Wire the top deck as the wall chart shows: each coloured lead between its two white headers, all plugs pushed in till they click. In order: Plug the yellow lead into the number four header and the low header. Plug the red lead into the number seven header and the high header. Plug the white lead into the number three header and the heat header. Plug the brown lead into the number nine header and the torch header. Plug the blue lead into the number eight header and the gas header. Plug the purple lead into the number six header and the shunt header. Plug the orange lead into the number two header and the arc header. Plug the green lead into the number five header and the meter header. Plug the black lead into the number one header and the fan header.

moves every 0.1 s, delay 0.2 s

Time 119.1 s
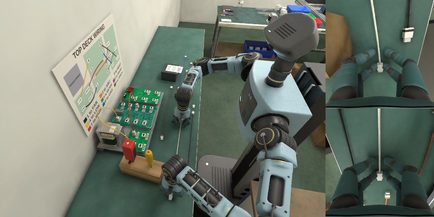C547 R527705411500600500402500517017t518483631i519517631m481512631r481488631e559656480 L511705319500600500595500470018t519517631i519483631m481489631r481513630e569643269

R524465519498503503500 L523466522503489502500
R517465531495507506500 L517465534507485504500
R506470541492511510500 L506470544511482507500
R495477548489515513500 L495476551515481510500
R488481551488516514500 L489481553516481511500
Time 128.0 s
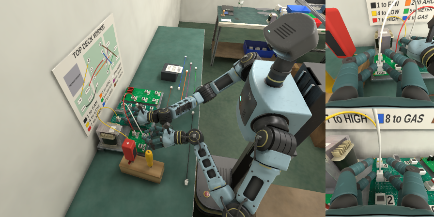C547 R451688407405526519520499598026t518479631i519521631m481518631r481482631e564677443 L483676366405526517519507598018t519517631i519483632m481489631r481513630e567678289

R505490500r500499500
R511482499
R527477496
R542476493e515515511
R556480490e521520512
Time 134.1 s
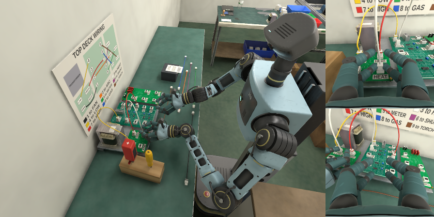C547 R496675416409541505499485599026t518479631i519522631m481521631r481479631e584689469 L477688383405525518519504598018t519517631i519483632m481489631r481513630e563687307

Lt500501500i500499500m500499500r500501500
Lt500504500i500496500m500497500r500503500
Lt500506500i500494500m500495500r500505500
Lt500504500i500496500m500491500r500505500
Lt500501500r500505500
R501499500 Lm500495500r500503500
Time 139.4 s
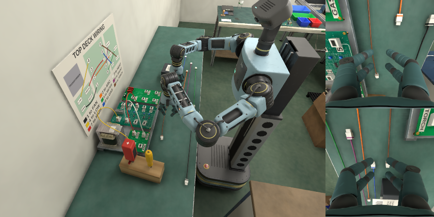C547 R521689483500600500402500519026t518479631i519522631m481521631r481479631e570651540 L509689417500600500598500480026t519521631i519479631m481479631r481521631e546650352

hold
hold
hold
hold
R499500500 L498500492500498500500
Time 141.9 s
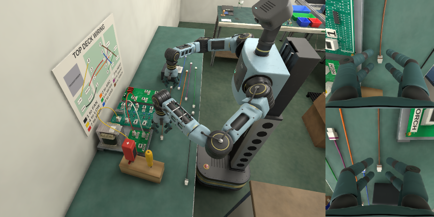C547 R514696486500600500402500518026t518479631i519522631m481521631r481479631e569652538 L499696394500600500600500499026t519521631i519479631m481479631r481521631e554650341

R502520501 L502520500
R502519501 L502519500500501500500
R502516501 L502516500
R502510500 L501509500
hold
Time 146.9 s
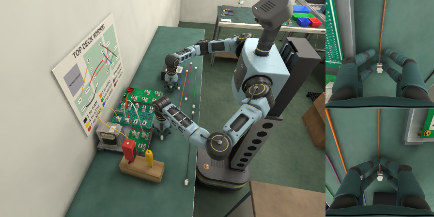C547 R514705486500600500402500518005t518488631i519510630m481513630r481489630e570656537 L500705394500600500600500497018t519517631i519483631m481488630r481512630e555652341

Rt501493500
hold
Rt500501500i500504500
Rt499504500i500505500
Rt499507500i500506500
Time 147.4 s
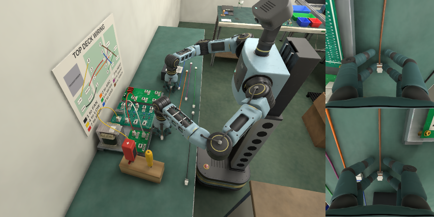C547 R514705486500600500402500518019t519480631i519515631m481513630r481489630e570656537 L500705394500600500600500497018t519517631i519483631m481488630r481512630e555652341

Rt499507500
Ri500499500
Rt500501500
R501499501 L501498500
R501493500500499500500 L501491501500503500500
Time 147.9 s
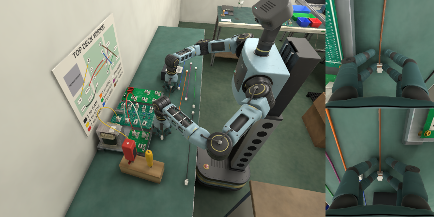C547 R514705485500600500402500518015t518488631i519519631m481513630r481489630e570656537 L500705394500600500600500497018t519517631i519483631m481488630r481512630e555652341

R501483500500499501500t501494500i500498500 L502482501501505501500
R502471499497503505500t501495500i500499500 L503471503504504503500
R503463500493509510500t500497500 L505463504508499506500
R505463501489516516500 L505463506513489510500e515487481
R506467503486522520500 L506468507517480512500e522485476
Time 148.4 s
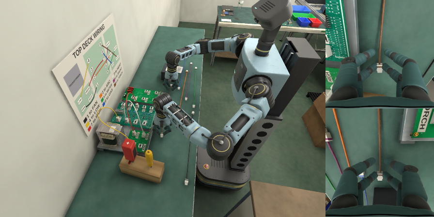C547 R514697485495600497402495521018t519483631i519517631m481513630r481489630e571654540 L500696395497600504600504494018t519517631i519483631m481488630r481512630e556650338

R506473503484525523500 L505474508519475513500
R505476502483527524500 L505476509521473514500
R504478500482527524500e532505524 L504479511521472514500
R503480499482527524500 L504480513522472515500
R502482497482527525500 L503482515522472515500
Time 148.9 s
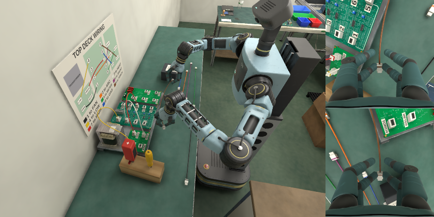C547 R515684486457589484423474559018t518483631i519517631m481513630r481489630e584656552 L501684399470592526592521533018t519517631i519483631m481488630r481512630e568643328

R501484496482527525500 L502484517522472515500
R497487496482527525500 L499487519521472515500
R492490496483527525500 L495490521521472515500
R487494495483527525500 L490494524521473515500
R483498494483527525500e498534474 L486497527521473515500
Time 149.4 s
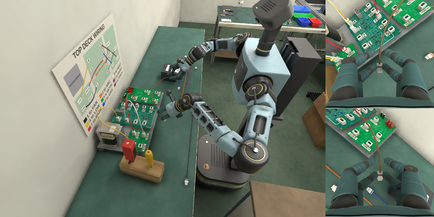C547 R513676484422561488466474590017t518483631i519517631m481513630r481489630e593663554 L500677406438572531562521575018t519517631i519483631m481488630r481512630e574641324

R481500488484526523500e490535465 L486499535520475514500
R481501480486523521500e484534456 L488499543518477513500e467555545
R482501469490518517500e481532447 L490499554514481510500e463555560
R483501462493513513500e484530441 L488498561510486508500e463547569
R486501465496508508500e487521450 L475499557506491505500e467531566
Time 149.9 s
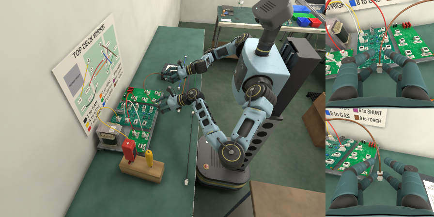C547 R504675478406532510508492599017t518483631i519517631m481513630r481489630e589678539 L493676422416549522528505596018t519517631i519483631m481488630r481512630e562661339

R488501474498505504500 L460499546e472515556
R489502483499502502500 L447500534e476502545
R489502489 L441500526500500501500e478495538
R489501493 L439500519e480491534
R489501495 L440500514e482489531
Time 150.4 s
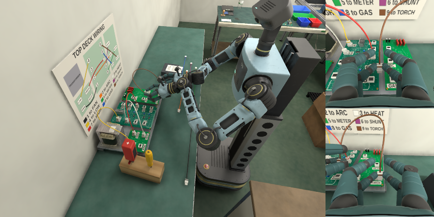C547 R498676467405526516516498599017t518483631i519517631m481513630r481489630e584683523 L475676442412545517519501598018t519517631i519483631m481488630r481512630e549668363

R488501497 L444501507e485489527
R489503498 L449503501e488489522
R489504500 L452504494e490489518
R489505501e501503494 L455505489e491488516
R490504502e503505493 L462505488
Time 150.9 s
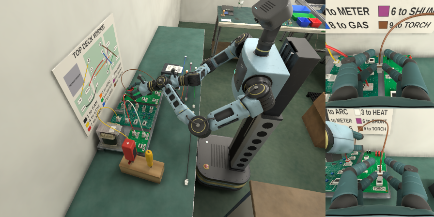C547 R492677466405526516516498599017t518483631i519517631m481513630r481489630e581682521 L449677445412544517519501598018t519517631i519483631m481488630r481512630e543663374

R493503501e504506493 L471504490
R496501501e502503496 L484501494
R499500501
hold
L501500499
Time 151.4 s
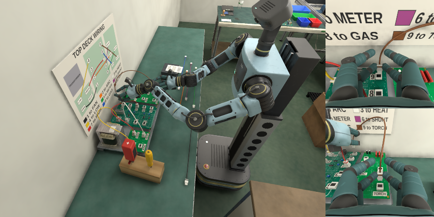C547 R489678466405526516516498599017t518483631i519517631m481513630r481489630e583684519 L437678441412544517520501598018t519517631i519483631m481488630r481512630e541660378

hold
hold
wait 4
R503505500500501500500 L502505499500499500500
R505510499 L503511499501499500500
R506514499499502500500 L504515498501499500500
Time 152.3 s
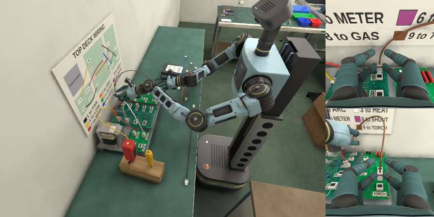C547 R489679466405526516516498599017t518483631i519517631m481513630r481489630e583684519 L437679441412544517520501598018t519517631i519483631m481488630r481512630e541660378

R505513499e509508494 L504515499501499500500
R503511500e509508493 L502511499
R500507500e508507493 L501507500
R499505501 L500505501
R499504501 L500504501
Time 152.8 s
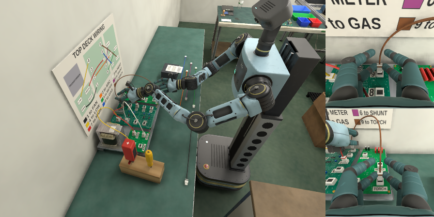C547 R490684466405526518518499598017t518483631i519517631m481513630r481489630e586687516 L438685440412544516518500598018t519517631i519483631m481488630r481512630e542663378

R500503501 L500503501
L501502500
R502502500 L503501499
R503502500 L506500499
R504502500 L507500499
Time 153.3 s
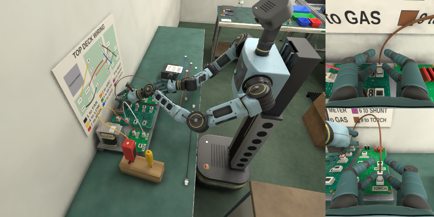C547 R490685466405526518518499598017t518483631i519517631m481513630r481489630e587688516 L438686440412544516518500598018t519517631i519483631m481488630r481512630e542663379

R505501500 L508500499
R505501499 L508501498
R505501499 L508502498
R504502500 L507503499
hold
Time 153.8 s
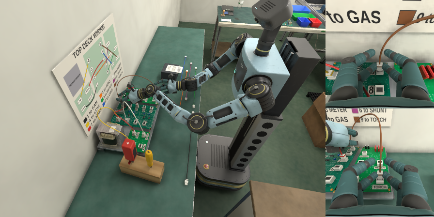C547 R491686466405526518518499598017t518483631i519517631m481513630r481489630e588688516 L439686440411543516518500598018t519517631i519483631m481488630r481512630e543665377

R503503500
hold
hold
hold
hold
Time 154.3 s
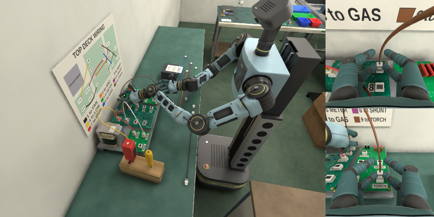C547 R491686466405525518518499598017t518483631i519517631m481513630r481489630e588688516 L440686440411543516518500598018t519517631i519483631m481488630r481512630e543665376

hold
R502504500 L503504500
R501506500 L502507500
R501508500 L502509500
R501509500 L501509500
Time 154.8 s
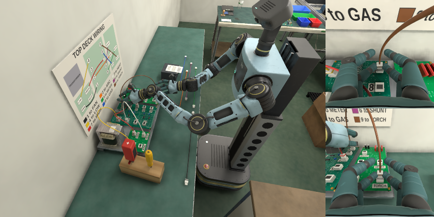C547 R491686466405525518518499598017t518483631i519517631m481513630r481489630e588688516 L440686440411543516518500598018t519517631i519483631m481488630r481512630e544665376

R500510500 L500510500
R499508500e504504496 L499511500
R500508500e506505493
R499507500e507506493
R500503500 L500503500
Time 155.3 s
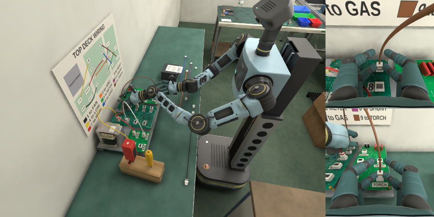C547 R491688466405525518518499598017t518483631i519517631m481513630r481489630e590689515 L440688440411543516518500598018t519517631i519483631m481488630r481512630e544666377

R501500500 L501500499
R501499500 L501499499
hold
hold
hold
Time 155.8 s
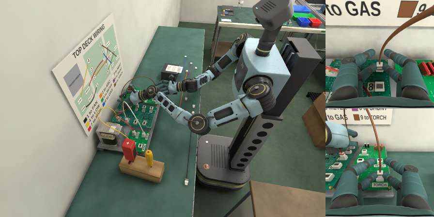C547 R491688466405526518518498598017t518483631i519517631m481513630r481489630e591690514 L440688440412544516518500598018t519517631i519483631m481488630r481512630e544666377

hold
hold
Rm500467479r500533479 Lt500504500i500496500m500524486r500476486
Rm500487495r500512495 Lm500489501r500512501
Rt500499500i500501500m500501500r500499500 Lt500504500m500487501r500513501
Rt500496500i500504500m500503500r500497500 Lm500486501r500514501
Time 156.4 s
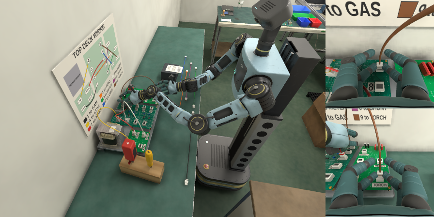C547 R491688466405526518518498598017t518483631i519517631m481513631r481488630e591690514 L440688440412544516518500598023t519519631i519481631m481487630r481513630e544666377

Rm500504500r500496500 Lm500492501r500507501
Lm500500501r500500501
Lm500503500r500497500
Rm500503500r500496500
Rm500503500r500496500
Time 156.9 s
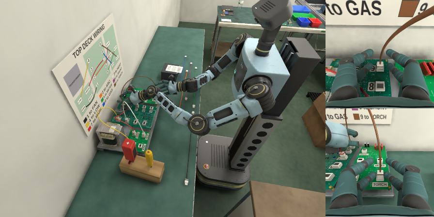C547 R491688466405526518518498598025t518480631i519521631m481518631r481484631e591690514 L440688439412544516518500598026t519521631i519479631m481477631r481523631e544666377

hold
R502498500r500497500 L502498500m500501500r500499500
R505491499m500501500 L506491500e498496496
R509483499 L512483498e499495490
R513479498501499499500 L529478495499501500500e504498477
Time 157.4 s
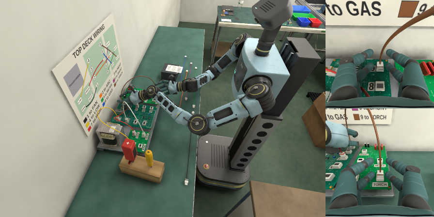C547 R492687466405526518518498598025t518479631i519521631m481520631r481479631e591690514 L441687439412544516518500598026t519521631i519479631m481479631r481522631e544665376

R515479498502498498500 L547479492499502499500e510503467
R515483497502497498500 L563483489498503498500e516505460
R514486497502497497500 L571487488497504498500e519504459
R514489501503496496500 L574490489496505497500e519501461
R515490508504494494500 L574492493494507496500e517498467
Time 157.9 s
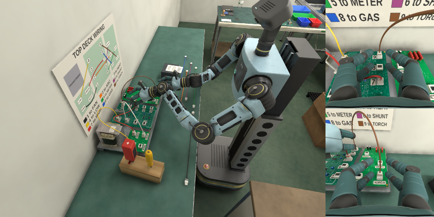C547 R497679464405529515515496599025t518479631i519521631m481521631r481479631e591690515 L462679436413545518521502598026t519521631i519479631m481479631r481521631e549666361

R517491522506490490500 L568493501491511494500e510495477
R519490535508486487500 L561492511488515492500e502491488
R521490546510484485500 L549493519486518490500
R521490551511482484500 L539494525485519489500
R520491553511482483500e515472557 L529495527485520489500
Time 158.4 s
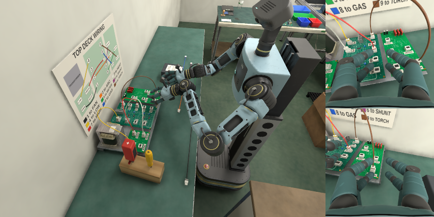C547 R505675475409542503497485599025t518479631i519521631m481521631r481479631e594687528 L490675437421555526539512591026t519521631i519479631m481479631r481521631e553664351

R519492554511482483500e517466556 L524495528485520490500
R519492554511482482500 L521495529486520490500
R519492554511482482500 L520496529486520490500
R520493555511482483500 L520497529486520489500
R520495555510482483500 L520498529486520490500
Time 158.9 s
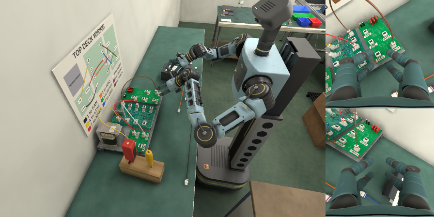C547 R514672498425565489464473589025t518479631i519521631m481521631r481479631e602673552 L502674450440573533567523571026t519521631i519479631m481479631r481521631e545659361

R520498556510483483500 L520500530486519490500e484485533
R520500557510483484500 L520503530487519491500e487487535
R521504557510483484500 L519506529487518491500
R521507558510484484500 L519508529488518491500
R522511558509485485500 L518510529488517491500
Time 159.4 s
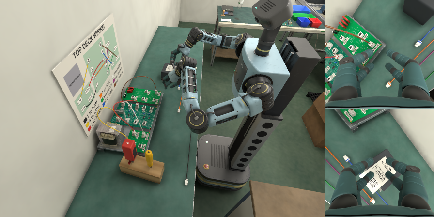C547 R523673523447583483435473571026t518479631i519521631m481521631r481479631e614656565 L510675464462588530587523543026t519521631i519479631m481479631r481521631e538654376

R522514559509485485500 L518513529488517492500
R523517559509486486500 L518515530489516492500
R524520559509486486500 L518517530490515493500
R524522559509487487500 L517519529490515493500
R524523559509487487500 L517520529490515493500
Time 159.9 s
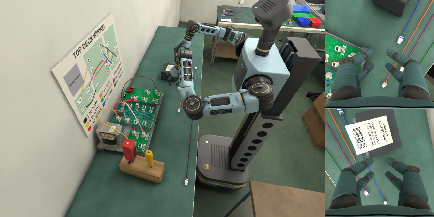C547 R533680549470594486415481550025t518479631i519521631m481521631r481479631e623646569 L518682477481596520598516515026t519521631i519479631m481479631r481521631e537651394

R524524560509487487500 L517521529490514493500
R525524559509487487500 L518520529490514493500
R524523556509488488500 L517519527491513494500
R522520550509489489500 L515517524492513495500
R517515538507492491500 L512513518494510496500
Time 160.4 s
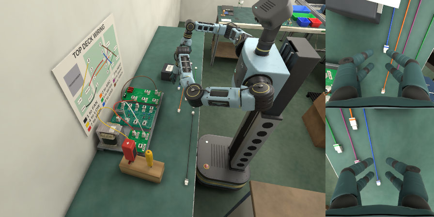C547 R543690576491599493405493529025t518479631i519521631m481521631r481479631e624643570 L526692491495600506599505491026t519521631i519479631m481479631r481521631e542649413

R512511527505494494500 L508508512496507497500
R507506514 L505504505
R504502506502499498500
R502500500502500499500 L502500499
hold
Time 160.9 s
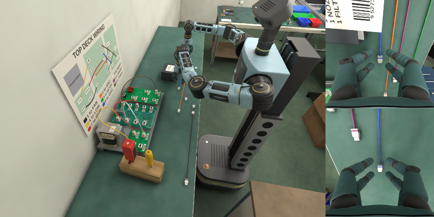C547 R548695588500600499402500520025t518479631i519521631m481521631r481479631e622644569 L529696496500600499598500481026t519521631i519479631m481479631r481521631e546648422

hold
R501505499 L501505499
R500512499500499500500 L501511499
R500518499 L501517499
R500520499500499501500 L501519499
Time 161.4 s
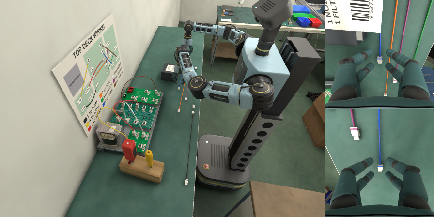C547 R548697587501600500402501520025t518479631i519521631m481521631r481479631e622645569 L529697496500600500598500481026t519521631i519479631m481479631r481521631e547649422

R501518499 L501519498
R501515498 L501516498
R501509498 L501510498
hold
hold
